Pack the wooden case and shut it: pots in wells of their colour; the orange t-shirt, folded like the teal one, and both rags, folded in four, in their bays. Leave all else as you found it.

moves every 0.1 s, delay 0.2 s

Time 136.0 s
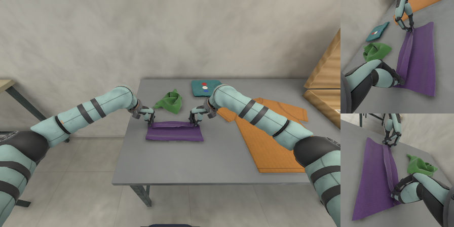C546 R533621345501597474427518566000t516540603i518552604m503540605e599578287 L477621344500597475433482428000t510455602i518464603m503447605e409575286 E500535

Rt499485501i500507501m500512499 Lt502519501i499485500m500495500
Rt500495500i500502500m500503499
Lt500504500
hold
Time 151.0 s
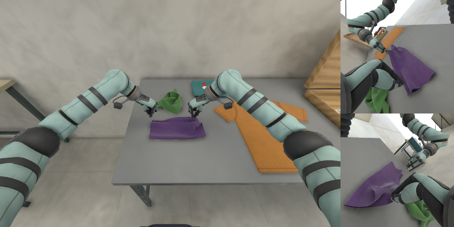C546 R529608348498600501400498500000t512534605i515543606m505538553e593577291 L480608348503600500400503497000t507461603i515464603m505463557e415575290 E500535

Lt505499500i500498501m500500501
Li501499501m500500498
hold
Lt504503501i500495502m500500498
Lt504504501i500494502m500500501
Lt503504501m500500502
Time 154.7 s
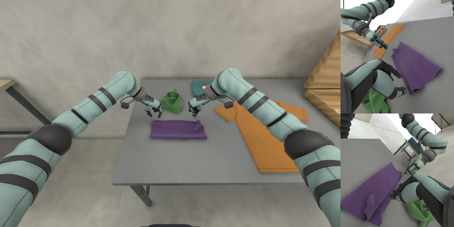C546 R529607348498600500400498500000t509539604i519534602m505538553e593576291 L484613352501600499400501497015t511480604i516442606m505463562e422575292 E500535

Rm500499506 L503508502t501500500
Rm500499507 L501508500t502499500i499500500
Rt505498500i500503501m500500505 L500508499
Ri500504501 L500508499
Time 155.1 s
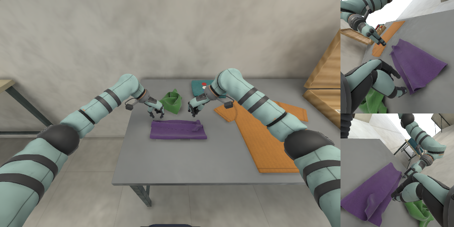C546 R529607348498600500400498500000t507538604i515539604m505537556e593576291 L486617354500600499400500497015t511480604i514441606m505463562e426576293 E500535

Rm500500502 L499508499i499500500
Rt505501499i501501500 L499507498
Rt505502499i501500500m500500498 L500504498
L500502499
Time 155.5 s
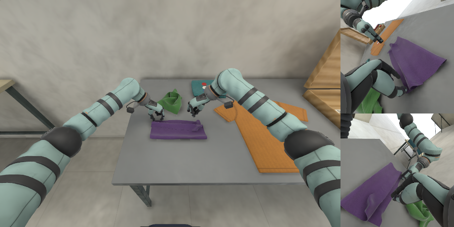C546 R529607348498600500400498500000t507538603i515539604m505537561e593576291 L486622354500600499400500497014t513479604i513442606m505463562e428578293 E500535

Rt504501500i501501501m500500497
Rm500500498
Rt503500500m500500498
hold
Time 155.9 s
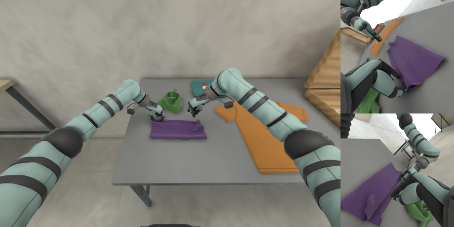C546 R529607348498600500400498500000t508539602i517538604m505537559e593576291 L486624354500600499400500497014t513479604i513442606m505463562e428579292 E500535

Rt503498501i500503501m501500500
Rm500500502 L500499498
Rt502498501i500504501
Rm500500502 L499499499
Rm500500502 L499500499
hold
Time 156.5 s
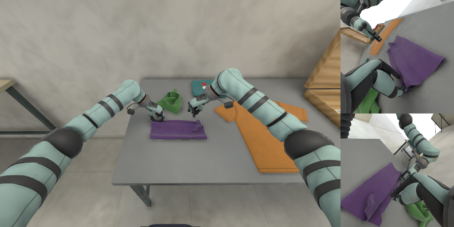C546 R529607348498600500400498500000t508538603i517538604m505537559e593576291 L486624354500600500400500497014t513479604i513442606m505463562e428579292 E500535

L500500498
Li500501500
hold
Rt502498500
Ri501505502
Rt502499500
Rt502500500i501504501
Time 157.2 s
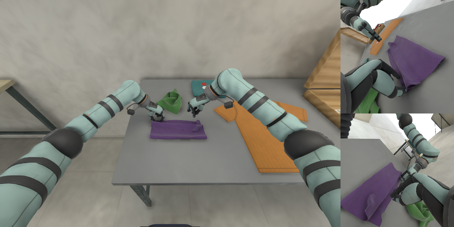C546 R529607348498600500400498500000t508537602i517538604m505537561e593576291 L486624354500600500400500497014t513479604i512442605m505463562e428580292 E500535

Rt502502500i501501500m500500499
Ri501499500m500500498 Lt500497501i500505500
Ri500499500m500500497 L500500499500500499500t500496500i501506500
L500501499500500498500t500496500
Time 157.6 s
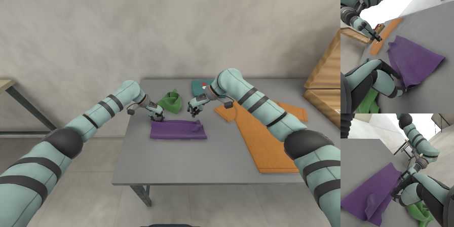C546 R529607348498600500400498500000t508537602i518541605m505537561e593576291 L486624354500600500400500497014t513479604i512442605m505463562e428580292 E500535

Rt502503499i500496499m500500498 L500501498500500498500t500495500i501506500
Rt502501500i500499500m500500498 Li500506500
Ri499499500 L500500499t500496500i500506500
Lt500495500i500507500
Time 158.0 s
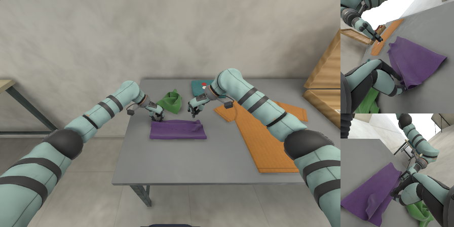C546 R529607348498600501400498500000t509539602i518540605m505537558e593576291 L486624355503600500400503497006t513475604i513449606m505463562e428580292 E500535

L501501498t500495500i501507499
Rm500500501 L501500498t500495500i501507499
Lt500495500i501506498
Lt500495500
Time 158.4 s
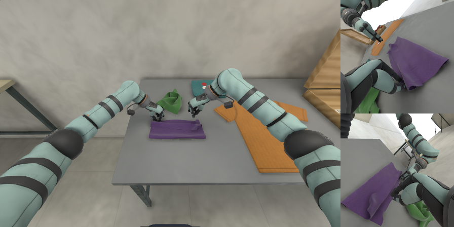C546 R529607348498600500400498500000t509538602i517540605m505537557e593576291 L486624355503600500400503497000t513470605i514456606m505463562e428580292 E500535

Lt500497499i500502499
Lt500492498i501507498m500500499
L500500499t501487496i502511496m500500497
hold
Ri500499500 Lm500500497
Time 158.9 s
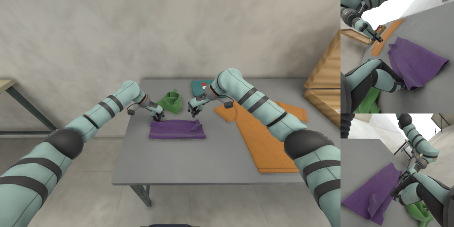C546 R529607348498600501400498500000t509538602i517540605m505537557e593576291 L487624355503600500400503497000t513470605i514458605m505463562e428580292 E500535

Lm500500497
hold
Rt501500500 L500500498m500500497
Ri500501500
Rm500500501 Lm500500498
Rt502499500 Lm500500498
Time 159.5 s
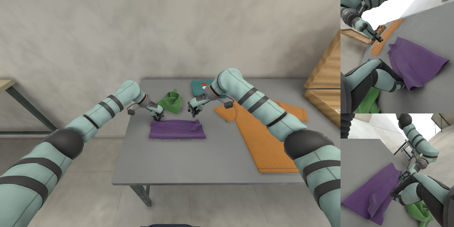C546 R529607348498600501400498500000t508538603i518540605m505537557e593576291 L487624355503600500400503497000t513469605i514458605m505463556e428580292 E500535

Ri500503501m500500502 Lm500500498
Ri500503501m500500502
Rt502501500i500502501 Lm500499498
Rt502502500i501500500
Rm500500499
Ri500499500m500500498 Lt500491497i501508497m500500501
Lt500500499i499498500m500501505
Lt500509499i499487500m500501507
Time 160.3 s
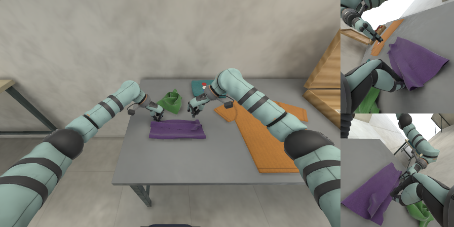C546 R529607348498600501400498500000t509538602i518540605m505537560e593576291 L487624355503600500400503497000t513469605i514458605m505462552e428580292 E500535

Rm500500499 Lt500511499i498483501m500499506
Rt502500500i500501500 Lt500512499i498481500m500500505
Rm500500501 Lt500510500i499487499m500500502
Rt502499500 Lt500507500i500492498m500500502
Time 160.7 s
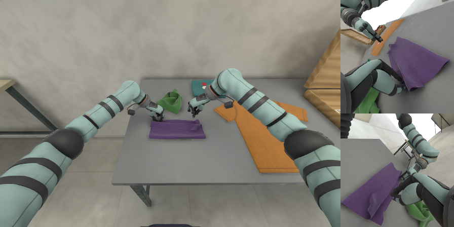C546 R529607348498600500400498500000t509538603i518540605m505537558e593576291 L487624355503600500400503497008t513476604i513447606m505463559e428580292 E500535

Ri500502501m500500502 Lt500505500m500500501
Rt502500500 Li500501500m500500502
Rt502501500i500502501 Li500504501
Rt502502500i500499500 Lt501501500
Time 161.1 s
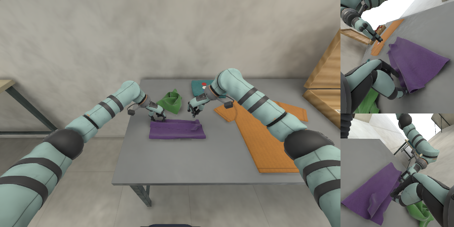C546 R529607348498600501400498500000t509537603i518540605m505537559e593576291 L487624355503600500400503497020t512483604i513437604m505463562e428580292 E500535

Rm500500499 Lt501500501
Rm500500498 Lt500497501m500500499
Ri500501500 L499496499t501492500i501506499m500500497
Rt502500500m500500499 L499493498t501491499i501507499
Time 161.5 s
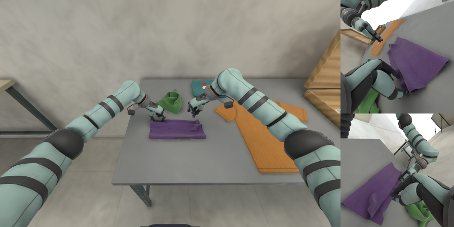C546 R529607348498600500400498500000t509538603i518540605m505537559e593576291 L487624355503600500400503497019t513483604i513441605m505463563e428580292 E500535

Ri500502501m500500501 L500489498t501491498i501507498m500500497
Rm500500502 L500486499t499503501i499496501m500500502
L500485499t499505501
Rt501502500i500499500 L500486498
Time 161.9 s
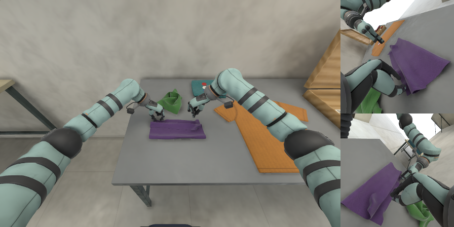C547 R529607348498600500400498500000t509537603i518540605m505537558e593576290 L487621354503600500400503497006t514474603i514448604m506463559e428579292 E500535

Rm500500499 L500487498
L500489499
Rm500500498 L500492499
L500494499
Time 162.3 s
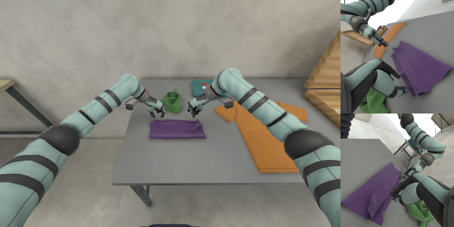C546 R529607348498600500400498500000t508538603i518541605m505537559e593576291 L487616354503600500400503497015t513480605i513441606m506463562e426577293 E500535

hold
Rt502501499
L499499498
hold
Rt502501500
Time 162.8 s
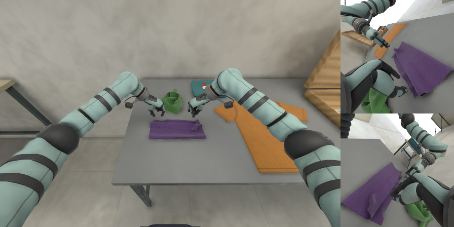C546 R529607348498600500400498500000t508538603i518541605m505537558e593576291 L487614354503600500400503497015t513480605i513441606m506463562e426576293 E500535

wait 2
Lt500504501i500495501m499500503
Lt500514502i500486502m499495521
Lt500520501i502478500m497475538
Lt501523499i503480499m500455538
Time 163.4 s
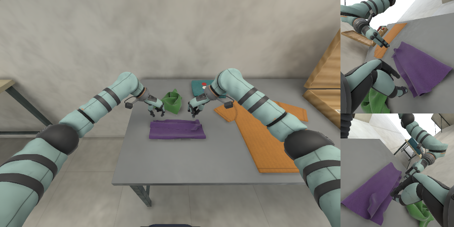C546 R529607348498600500400498500000t509538602i518541605m505537558e593576291 L487615354503600500400503497018t513482605i513438606m505463564e426576293 E500535

Li502486498m501455523
Lt500513497i502491498m500473507
Li502495498m499487500
Lm499491500
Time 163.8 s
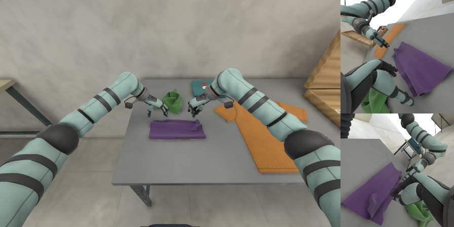C546 R529607348498600500400498500000t509538602i518541605m505537558e593576291 L487615354503600500400503497074t513505605i516415606m504422605e426576293 E500535

Lm499493500
Rt502500500i500501500
Rt500489503i499513503m500499509
Rt499473504i500530503m499506528
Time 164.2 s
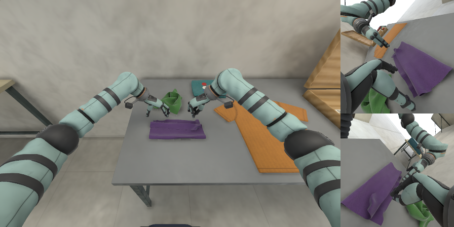C546 R529607348498600500400498500000t509538602i518541605m505537558e593576291 L487615354503600500400503497081t513511603i517414605m504411605e426576293 E500535

Rt500463503i502539501m498536545
Rt503464499i502535497m499548538
Rt503473496
Rt503483496i500512496m500522503
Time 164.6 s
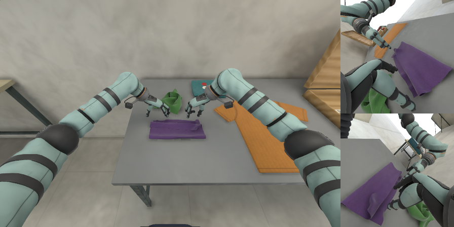C546 R529607348498600500400498500038t508511607i519572608m504551595e593576291 L487615354503600500400503497081t513511603i517415605m504410605e426576293 E500535

Rm500513500
Rt501496499i499505498
hold
Ri499503499
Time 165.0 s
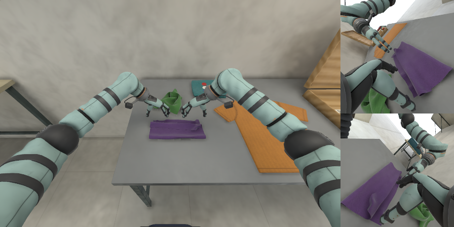C546 R529607348498600500400498500081t512490603i519586605m504584605e593576291 L487615354503600500400503497081t513511603i517415605m504410605e426576293 E500535

hold
hold
Rt501500500
hold
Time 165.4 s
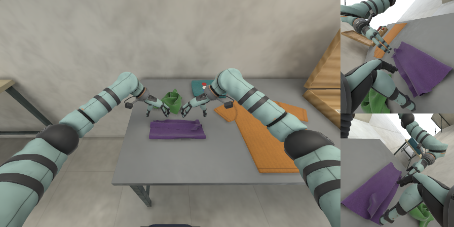C546 R529607348498600500400498500081t512489603i518588605m504589605e593576291 L487615354503600500400503497081t513511603i517415605m504410605e426576293 E500535

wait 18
R501500500t500510502i500496501m500496500 Lt500491501i500502500m500504500
R502503502t500516502i500490501m500490500 Lt500485501i500508500m500510500
R503505504t500517502i500488501m500489500 L499498499501500501500t500484501i500509500m500512500
R504506506t500512500m500489500 L498499499t500487500m500512500
R505507507500500499500t500510500i500492499m500488500 L498499499500499501500t500487500i501507499m500512500
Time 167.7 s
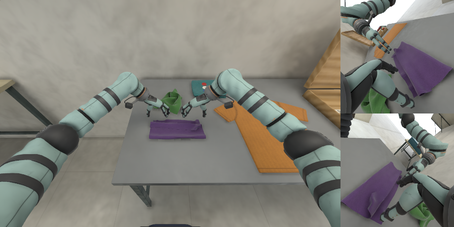C546 R530608348498600501400498500076t513496604i518584606m504585605e593576291 L487615354503600500400503497075t513503604i517418606m504414605e426576293 E500535

R505508507t500511500i500491500m500488500 Lt500486500i501509499m500512500
R504508507500500499500t500513500i500490500m500488500 L499498499500500501500t500488500i500510500m500512500
R504508506500500499500i500489500m500488500 L499499499t500496500i500512500m500512500
R503506503t500504500i500489500m500495500 L499501498t500497500i500507500m500505500
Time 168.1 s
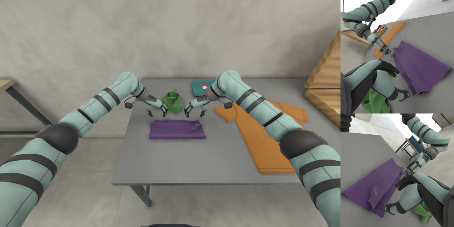C546 R532612352499600500400499500048t513511605i518572606m504571606e590577291 L486615354501600500400501496046t513487605i518429605m504429605e426576293 E500535

R502505501t500502500i500494500m500494500 L499502498t500498500i500506500m500505500
R501504500t500502499i500498499m500499499 L499502499t500499500i500502500m500501500
R500503500t500507498i500496499m500496499 L499503499t500495499i500504499m500503499
R500503499t500501500i500499500m500498500 L500503498t500499500i500501500m500501500
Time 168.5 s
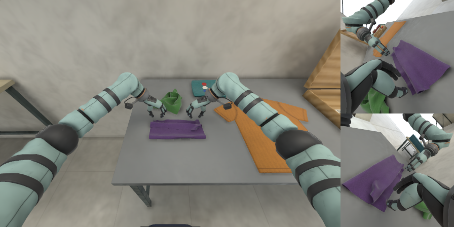C547 R533616354499600500400499500028t513520605i518559606m504561606e588578292 L486616354500600500400500496030t513481605i518439605m504439605e426576293 E500535

R500503499t500499500 L500503498t500496499i500504499m500502499
R500503499 L500503499t500501500i500500501m500501500
R499503498 L500503499
R499503498 L500503498i500499500
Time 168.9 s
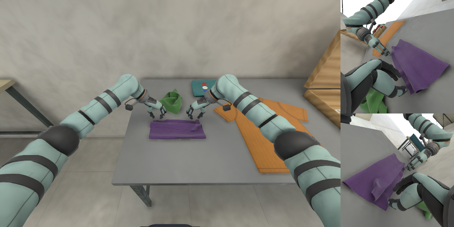C546 R533618354499600500400499500023t513523604i518558605m504558605e588579292 L486618354500600500400500496024t513478604i518442605m504441605e426577293 E500535

R500503499 L500503498
R500503499 L500503499
R500503498 L500503499
R500503498 L499503499
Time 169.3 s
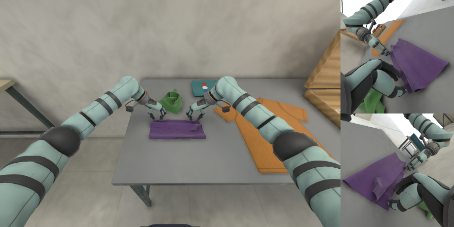C546 R533620354499600500400499500024t513521604i518558606m504558605e587580291 L486620354500600500400500496024t513479604i518442605m504442605e427578292 E500535

R500502499 L499503499
R500502499 L500503498
R500502499 L500502498
R500502499 L500501499501500501500
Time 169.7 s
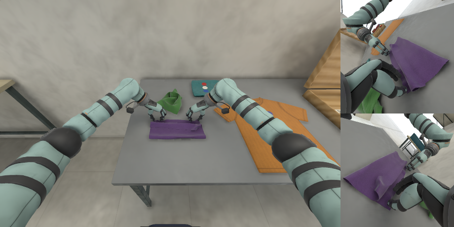C546 R533622354499600500400499500024t513521604i518558606m504558605e587581291 L486622355500600500400500496025t513479604i518442605m504442605e427579292 E500535

L500500499
R500499498 L500499498500500500500
hold
hold
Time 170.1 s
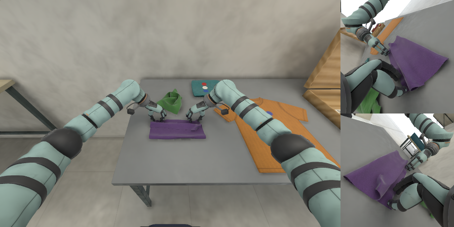C546 R533623354499600500400499500024t513521604i518558606m504558605e587581291 L486623355500600500400500496025t513479604i518442605m504442605e428580292 E500535

hold
R499499499 L499499499
R499500499
L500499499
R500499498 L500500498
L500500498
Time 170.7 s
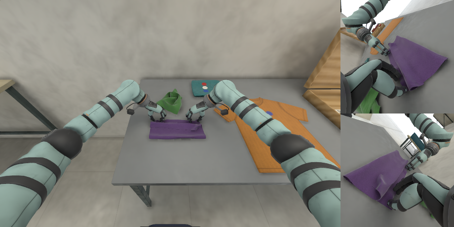C546 R533624354500600500400500500024t513521604i518558606m504558605e587581291 L485624355500600500400500496025t513479604i518442605m504442605e428580292 E500535

R500499499 L500500499
R500500499 L500500499
hold
hold
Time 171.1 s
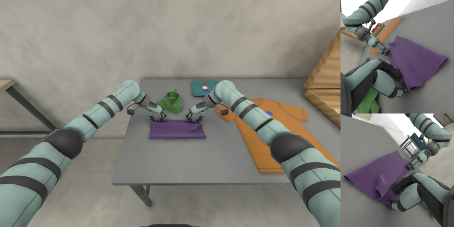C546 R533624355499600500400499500024t513521604i518558606m504558605e586582291 L486624355500600500400500496025t513479604i518442605m504442605e428580292 E500535

Rt500502501i500496500m499497500 Lt500498500i500501500m500502500
R500499499500500501500t500504500i500494500m499495500 L500500499500500499500t500496500i500503500m500504500
R500500499500500502500i500494500m500495500 L500500499500500497500m500504500
R499500499t500505500i500494500m500495500 L501500498t500496500i500503500m500504500
Rt500504500i500494500m500495500 Li500503500m500504500
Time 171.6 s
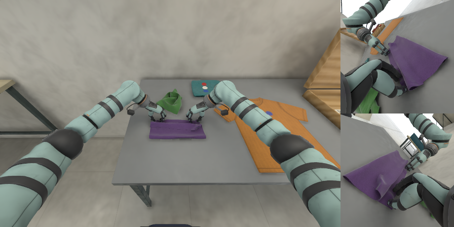C546 R533624355498600500400498500019t513523605i518554606m503554605e586582291 L486624355501600500400501496021t513477604i518444605m504444605e428580292 E500535

R498500499t500504500i500493500m500495500 L501501499t500497500i500503500m500504500
Rt500505500i500493500m500494500 Lt500497500i500503500m500505500
Rt500505500i500492499m500494500 L501500499i500504500m500505500
R499501499t500505500i500492498m500494500 L501500499t500497500i500504500m500505500
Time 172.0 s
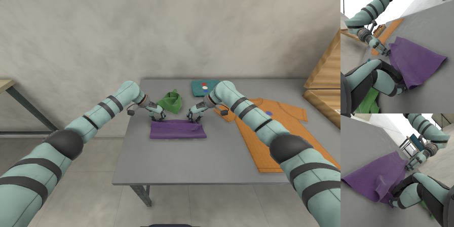C546 R532624355498600500400498500009t513527605i518548606m503549606e586582291 L486624355502600500400502496014t513474604i518447605m504449605e428581292 E500535

Rt500506500i500492498m500494500 L501500499t500497500i500504500m500505500
R499501498t500505500m500494500 L501501499t500497500i500504500m500505500
Rt500503499i500498499m500499499 Lt500497500i500505500m500505500
R499501499t500508497i499494497m500497498 Lt500497500i500505500m500505500
